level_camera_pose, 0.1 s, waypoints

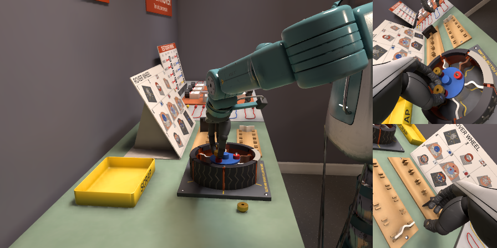R 206 278 1246, 0 100 0, -98 0 -21, 24, tips 15 27 124, 24 66 125, 6 66 125. L 79 305 805, 0 100 -1, 18 -1 -98, 16, tips 15 -31 124, 24 -62 125, 6 -62 125. Base. Camera 387, -1 27 96, 100 2 0
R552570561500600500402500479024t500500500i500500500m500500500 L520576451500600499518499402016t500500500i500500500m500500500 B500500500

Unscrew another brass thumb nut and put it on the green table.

R551570561500600500402500479024 L520576451501600499535499407002t502482494i498511496m499507496
